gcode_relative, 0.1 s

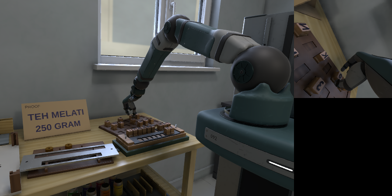R -33 -713 47, -28 -7 -96, 24 -97 0, 18, tips 15 24 124, 15 70 126, 6 43 74. Base. Camera 508 214 365, -56 -80 -20, -82 56 5

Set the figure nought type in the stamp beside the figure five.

G91 G1 X0.0 Y-0.4 Z-2.4 A0.1 B0.1 C-0.1 S12.2
M100 (thumb) 0.2 5.0 0.0
M100 (index) -0.6 -6.6 0.1
